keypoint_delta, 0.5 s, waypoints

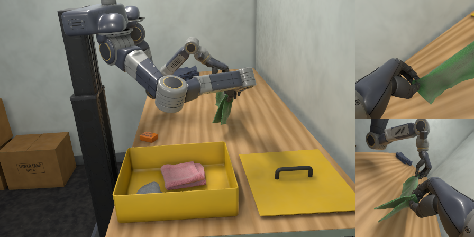R 180 459 1311, -4 90 43, -8 -44 90, 2, tips 18 42 122, 22 59 125, 4 59 125, -13 53 122, -28 55 109. L 179 460 1533, 10 100 0, -99 10 -3, 0, tips 16 -42 122, 21 -59 125, 4 -56 125, -13 -52 121, -28 -54 110. Base. Camera 639, -3 38 93, 100 8 0

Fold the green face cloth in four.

R491501500500499504501503495t499513495i499488496m501496498r500500500l500500500 L490502500508499502499500502t501486494i499511497m500504498r500499500l500500500 B500500500
